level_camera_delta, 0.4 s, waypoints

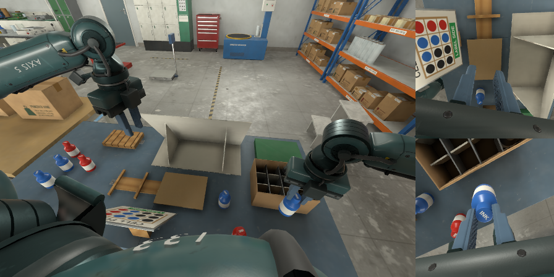R 239 395 195, 0 100 0, 91 0 -40, 23. L -204 265 329, 0 100 1, 39 0 92, 27. Base. Head 23 43. Camera 590, 0 68 73, 100 0 0

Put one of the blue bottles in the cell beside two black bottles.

R535447546500479500494 L500500500 B500500500
